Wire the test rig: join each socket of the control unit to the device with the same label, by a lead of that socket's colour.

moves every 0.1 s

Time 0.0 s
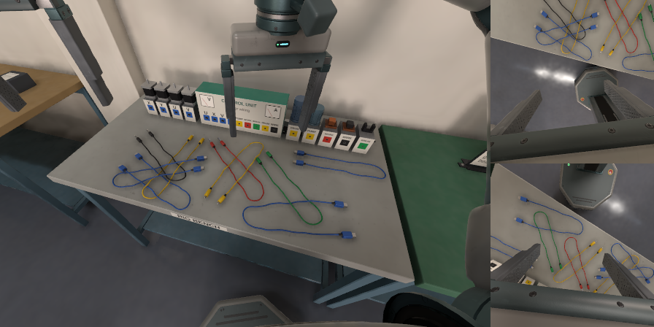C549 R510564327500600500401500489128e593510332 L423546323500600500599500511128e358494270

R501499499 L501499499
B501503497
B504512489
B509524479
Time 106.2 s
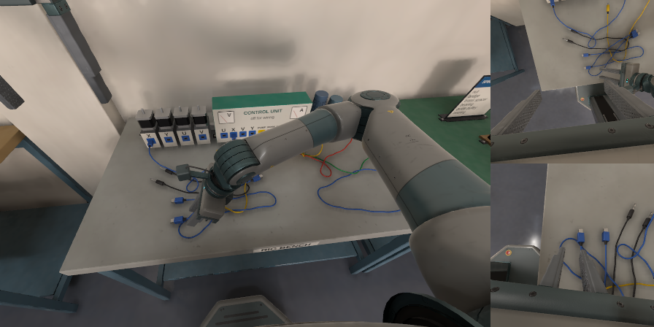C549 R460630310450587499497500600030e572569346 L423545323500600500599500511128e359494270

R484509467499488501500e476507501
R492505482e488506500
R498501493500497500500e496503500
hold
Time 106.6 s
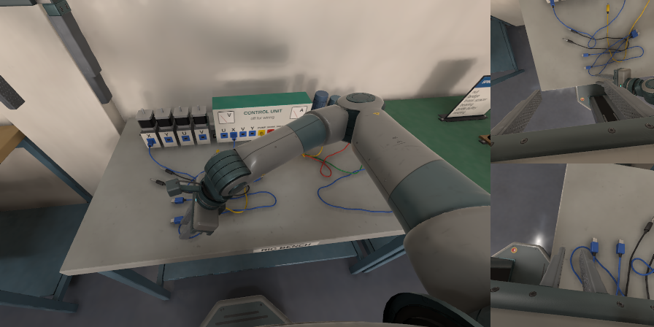C549 R457632304450587494489500599030e565571346 L423545323500600500599500511128e359494270

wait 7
R502500499
hold
hold
R501499499
hold
hold
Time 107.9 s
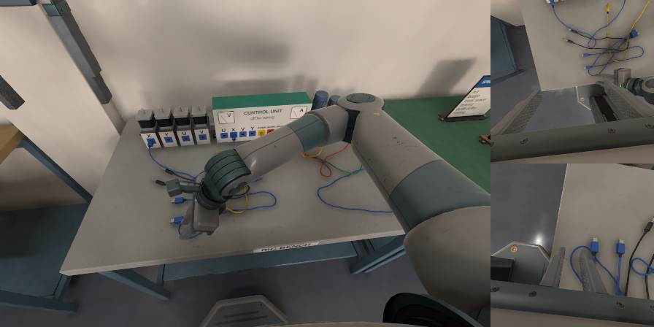C549 R457632304450587494489500599030e566571346 L423545323500600500599500511128e359494270

R501508499500500500496
R501518499
R501526499
R501528499
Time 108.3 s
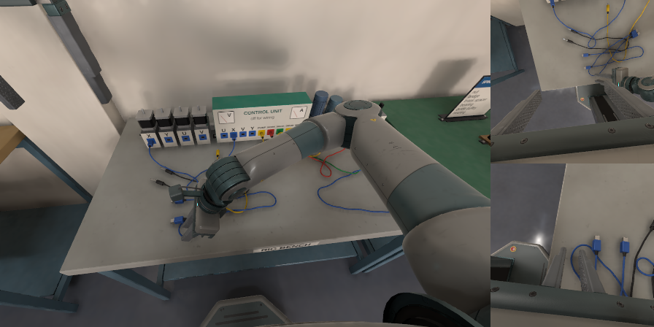C549 R457638304451587494489501599026e566575345 L423545323500600500599500511128e359494270

R501526499
R501523499e503516496
R501515499501501501500e502510497
R501507499e502504499
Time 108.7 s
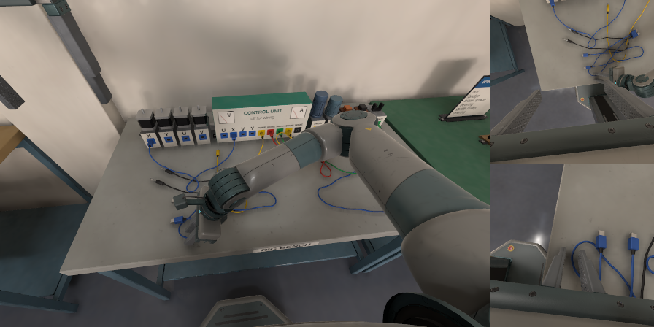C549 R457646304450587495490500599026e566581344 L423545323500600500599500511128e359494270

Re501500500
R501499499500500500500
hold
R501499499500500500474
hold
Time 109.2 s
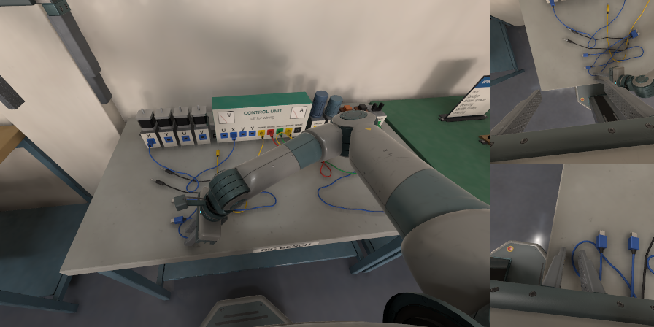C549 R457646304450587495490500599026e566581344 L423545323500600500599500511128e359494270

hold
hold
hold
hold
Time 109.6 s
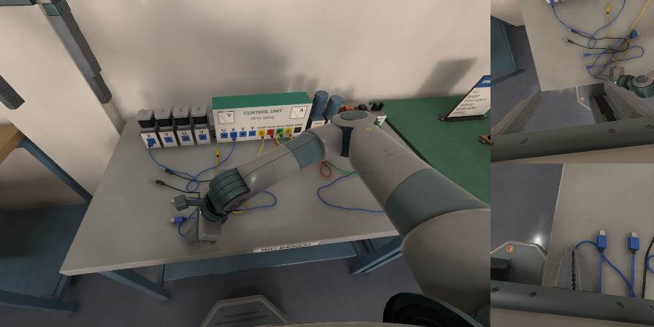C549 R457646304450586495490500599003e566581344 L423545323500600500599500511128e359494270

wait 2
R489499494500502500500
R477498488500504500500
R465498482500506500500
R459498480500507500500
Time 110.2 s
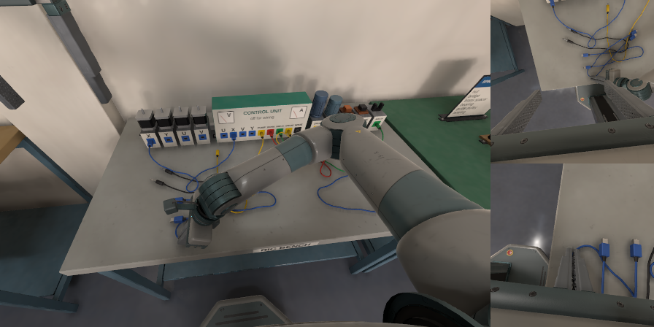C549 R450646302450587497493500600003e558583343 L423545323500600500599500511128e358494270

R455498483500507500500
R453498486500506501500e447508491
R452498490500506501500
R451498493500506501500
